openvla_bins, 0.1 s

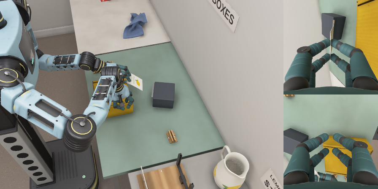R -80 44 1182, 18 56 81, -95 31 0, 8, tips 19 -12 131, 19 12 131, -19 11 131, -19 -12 131. L -70 -82 1276, 84 33 44, -55 54 64, 0, tips 19 5 130, 19 -7 130, -19 -7 130, -19 5 130. Base. Camera 1107, 0 -63 -78

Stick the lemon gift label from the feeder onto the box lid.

129 124 133 125 126 130 0 128 129 127 128 126 127 128 127 128 128 129 128 112 131 127 129 123 118 0 128 128 128 128 128 128 128 128 128 128 128 128 128 128 128
